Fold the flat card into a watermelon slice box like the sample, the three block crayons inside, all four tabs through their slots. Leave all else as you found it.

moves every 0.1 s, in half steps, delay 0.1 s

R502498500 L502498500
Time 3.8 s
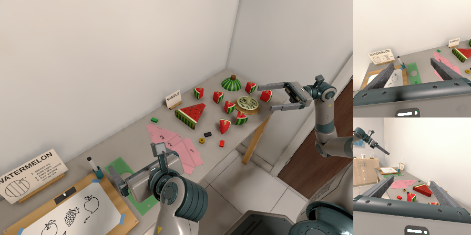C546 R599640417401507491491502600128e703709401 L470626330447552567579503561128e492618206

R502494500 L502494500
R502484500e500486500 L502482500e498486502
R502468500e500470498 L502466498e500468500
R502450498e500452500 L504450498e498454502
R504434498e499440508 L504434498e495450507
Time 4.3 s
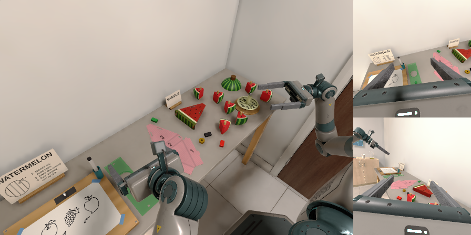C546 R599637417401507491491502600128e703705402 L470624330447552567579503561128e492615206

R504432498e497436510 L504432500e493450509
R502436500e497440506 L502434500e495450509
R502442500e498444500 L502440500e496448504
R502440500e498442500 L502438500e498446502
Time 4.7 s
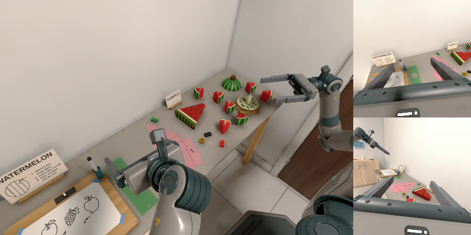C546 R599628416401507491491502600128e702697403 L470615330447552567579503561128e491609207

R502438500e500442500 L502438500e498444502
R502440500e500442498 L502440500e498442502
R502440500e500442498 L502440500e498442502
R502442498e500444496 L502442498e500440500
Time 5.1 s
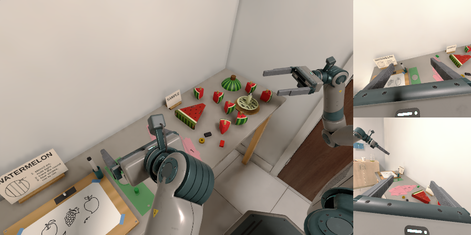C546 R599618417401507491491502600128e702686403 L470604330447552567579503561128e491597207

R504450498e501448490 L504448498e503436494
R504464498e501462488 L504462498e505448493
Re501478490
hold
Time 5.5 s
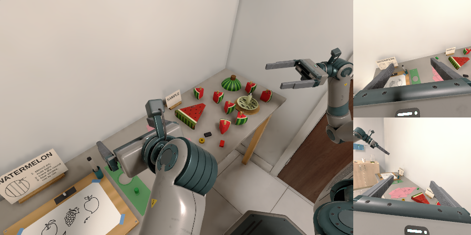C546 R599610416401507491491502600128e703679401 L470597330447552567579503561128e492589206

hold
hold
R502496500
hold
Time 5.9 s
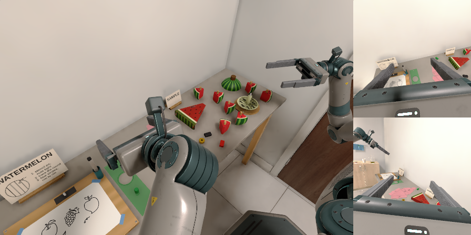C546 R599610416401507491491502600128e703679401 L470596330447552567579503561128e492588206

hold
B500502499
B501511495
B503523489
B505536483
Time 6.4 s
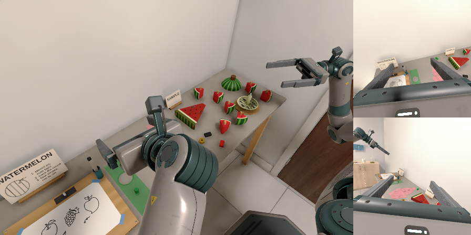C546 R599610416401507492492502600128e702679400 L470596331447552567580503560128e490588206

B506547479
B507556475
B508562472
B508565470
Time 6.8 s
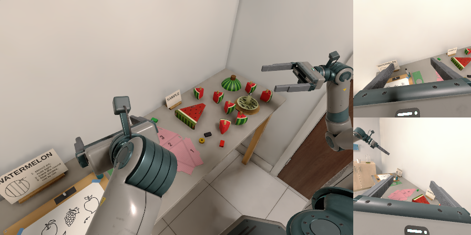C546 R588610408400507498499502600128e688679383 L453596331452552571584503555128e461588206

B508565470
B508562471
B508557474
B507549478
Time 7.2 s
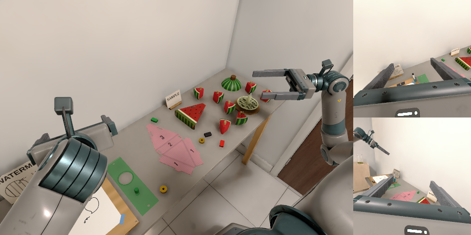C546 R574610398401507507507502600128e672679365 L433596334459552575588503547128e432588208

B505539482
B503527487
B501514493
hold
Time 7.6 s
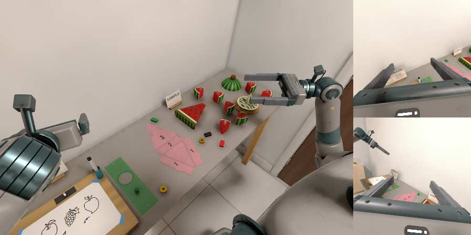C546 R566610394401507512512502599128e665679357 L422597336462552577590503543128e417588211

hold
hold
hold
hold
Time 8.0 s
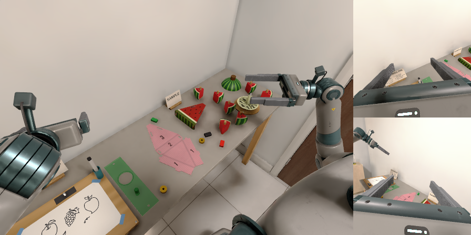C546 R568610394401507512512502599128e665678357 L423596337462552577590503543128e418588210

hold
hold
hold
R502518502497502490460
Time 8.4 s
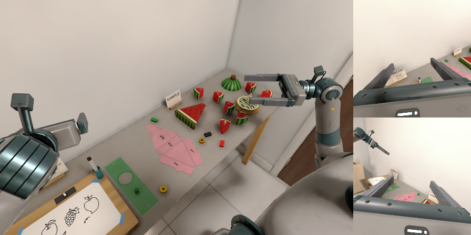C546 R567610394401507512512502599128e665678357 L422596336462552577590503543128e418588210

R499536506496502480460
R497560508492504469460
R497574510490506463468
R497584510489506457500
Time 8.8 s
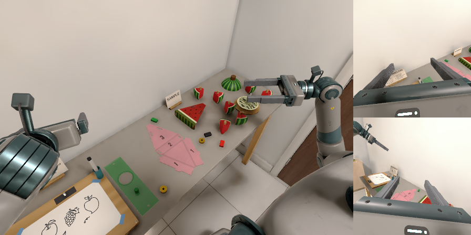C546 R566616395403518513514503599064e669675360 L422596336462552577590503543128e418588210

R499588508489506455500
R499588506489506453500
R498588504489508453500
R500588500491508453500
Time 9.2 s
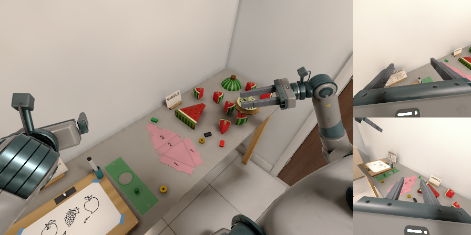C546 R565630396410542514518506598056e673668365 L422596336462552577590503543128e418588210

R500586496491508453500
R501586494491508453500e477470547
R503584494491508453500
R503584494491510453500
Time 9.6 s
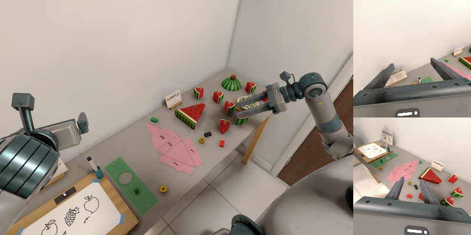C546 R565644396424564515524506597056e670663373 L422596336462552577590503543128e418588210

R505584491491510453500e467470548
R505584491491510455500e471462549
R507582491491510455500e474454551
R507580491491510455500e470454552
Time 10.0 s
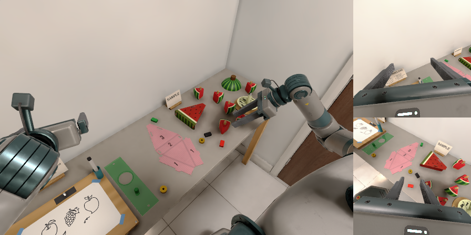C546 R565658395444581514530504595056e666658380 L422596336462552576590503543128e418588210

R507576491491510457500e463456550
R507566491494508460500e467458546
R507552491494506468500e474460539
R505532493
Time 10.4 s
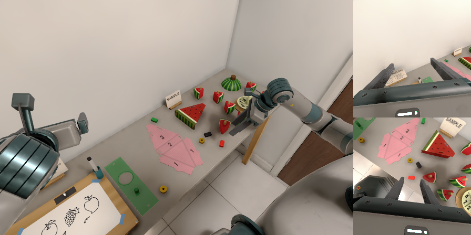C546 R565670394465593513536501593056e661651387 L422596336462552576590503543128e418588210

hold
hold
hold
R502498500500500500500
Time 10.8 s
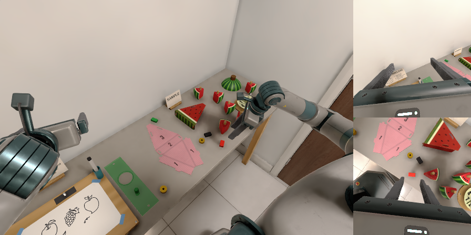C546 R566673393471595512537500593056e660649389 L422596336462552577590503543128e418588210

hold
R500502500
R494526501500496500500e510490503
R487554506500492500500e514494498
R479580508500490500500
R475594509498490500500
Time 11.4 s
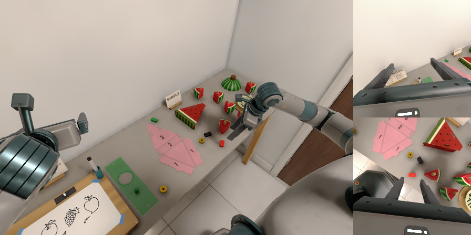C546 R564677394471595511535500594056e661649389 L422596336462552577590503543128e418588210

R475594509
R477582507
R480566504
R486550504
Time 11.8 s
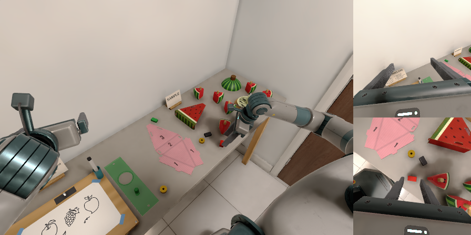C546 R560692395471595509531501595056e660655385 L422596336462552577590503543128e418588210

R492532503
hold
hold
hold
